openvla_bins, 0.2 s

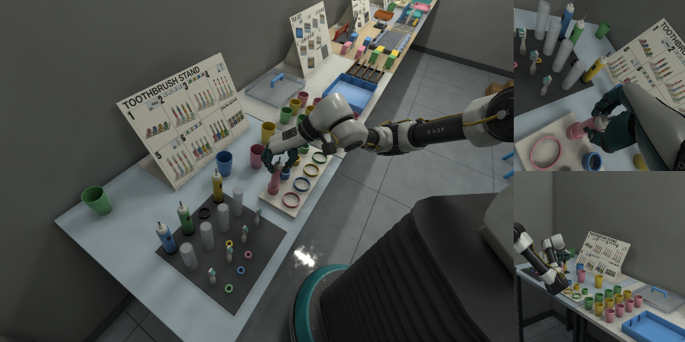R 61 -9 695, -8 65 75, -100 -8 -4, 20, tips 15 28 124, 24 62 126, 6 64 125, -10 43 56, -22 42 51. Base. Camera 643, 8 -65 -76

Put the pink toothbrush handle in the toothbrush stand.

128 130 131 128 128 128 15 128 128 128 128 128 128 128 128 128 128 128 128 128 128 128 128 128 128
